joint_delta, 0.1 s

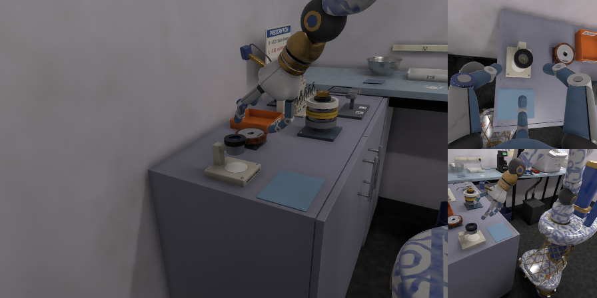R joints 11 7 -2 121 -1 14 102, 552 -119 182, 59 -15 -80, -38 -92 -11, 78, tips 0 -47 147, 41 24 147, -40 23 146. Torso joints 528. Base. Camera 247 488 410, 50 -76 -42, -85 -53 -5

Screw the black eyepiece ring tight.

done
